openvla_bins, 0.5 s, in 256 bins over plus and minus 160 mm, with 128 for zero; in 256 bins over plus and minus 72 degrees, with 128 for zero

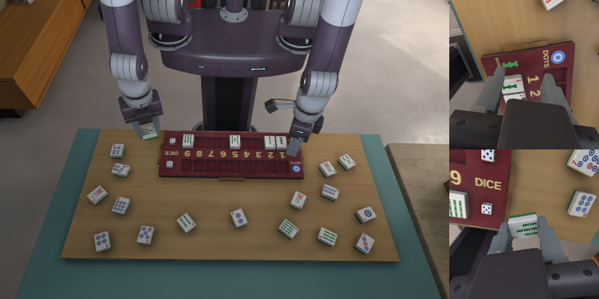R -212 -54 778, -5 56 83, -93 28 -24, 39. L 193 -18 779, -3 56 83, -35 77 -54, 54. Base. Camera 710, 3 -56 -83

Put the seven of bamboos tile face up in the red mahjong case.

179 128 126 126 168 187 1 154 157 106 126 163 179 146 128 128 128
